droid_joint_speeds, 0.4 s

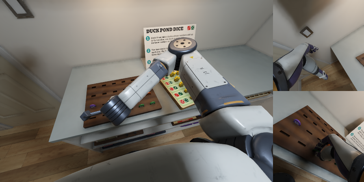R joints 93 11 -103 131 53 -98 121, 370 24 836, 0 0 -100, 100 0 0, 1, tips 15 38 124, 23 55 125, 7 54 126, -10 40 62, -21 40 56. L joints 119 49 -74 68 81 -96 17, 607 380 1218, 0 0 -100, -100 0 0, 96, tips 15 12 123, 21 -106 124, 4 -106 125, -13 -107 122, -28 -104 102. Torso joints 581. Base. Head -15 51. Camera 123 -19 1287, 61 -16 -78, -25 -97 0

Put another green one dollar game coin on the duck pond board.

[0.15, 0.03, 0.17, 0.03, 0.23, -0.03, -0.06, 1.00, -0.002, -0.002, 0.002, 0.000, 0.000, 0.000, 0.000, 0.000, 0.000, 0.000, 0.001, -0.007, -0.001, 0.001, -0.005, 0.01, -0.01, 0.00, -0.01, 0.00, 0.00, 0.00, 0.00, 0.000, 0.000, 0.000, 0.000, 0.000, 0.000, 0.000, 0.000, 0.000, 0.000, 0.000, 0.000, 0.000, 0.000, 0.000, -0.003, 0.000, 0.000, 0.000, 0.00, 0.00]
